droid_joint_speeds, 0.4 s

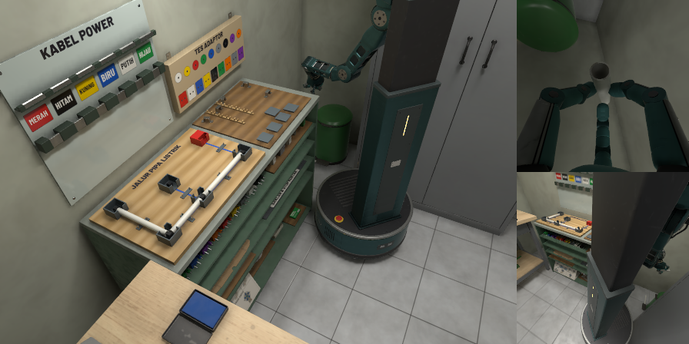R joints -23 22 64 -29 -91 2, 577 87 690, 69 -14 -71, 65 57 51, 24, tips 0 -18 152, 15 9 149, -22 13 152. Torso joints 615. Base. Camera -1197 897 1823, 71 -18 -68, -29 -95 -6

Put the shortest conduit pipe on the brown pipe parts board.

[-0.10, -0.14, 0.39, 0.04, 0.01, -0.36, 0.94, 0.000, 0.000, 0.000, 0.000, 0.000, 0.000, 0.000, 0.000, 0.000, 0.000, 0.000, 0.000, 0.000]
